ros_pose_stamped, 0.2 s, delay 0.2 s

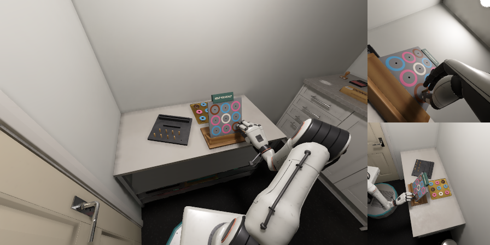R 705 -136 111, 83 30 -47, 33 40 85, 16, tips 21 48 176, 33 85 178, 9 85 178, -14 58 92, -31 57 81. Base. Head 8 45. Camera 23 166 799, 71 10 -70, 13 -99 0
pose: {position: {x: 0.7055, y: -0.1359, z: 0.1114}, orientation: {x: 0.393, y: 0.762, z: 0.379, w: 0.348}}
gripper: {position: 0.0157}
thumb: {thumb_x: 0.0214, thumb_y: 0.0482, thumb_z: 0.1761}
index: {index_x: 0.0333, index_y: 0.0855, index_z: 0.1780}
middle: {middle_x: 0.0088, middle_y: 0.0850, middle_z: 0.1777}
ring: {ring_x: -0.0141, ring_y: 0.0583, ring_z: 0.0923}
little: {little_x: -0.0308, little_y: 0.0568, little_z: 0.0814}
base: {forward: 0.0000, left: 0.0000, turn_left: 0.000}
head: {pan: 0.135, tilt: 0.777}

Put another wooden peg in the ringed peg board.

pose: {position: {x: 0.6584, y: -0.1200, z: 0.1482}, orientation: {x: 0.380, y: 0.789, z: 0.385, w: 0.292}}
gripper: {position: 0.0161}
index: {index_x: 0.0339, index_y: 0.0854, index_z: 0.1778}
middle: {middle_x: 0.0088, middle_y: 0.0851, middle_z: 0.1777}
ring: {ring_x: -0.0141, ring_y: 0.0574, ring_z: 0.0934}
little: {little_x: -0.0305, little_y: 0.0556, little_z: 0.0843}
base: {forward: 0.0001, left: 0.0001, turn_left: 0.000}
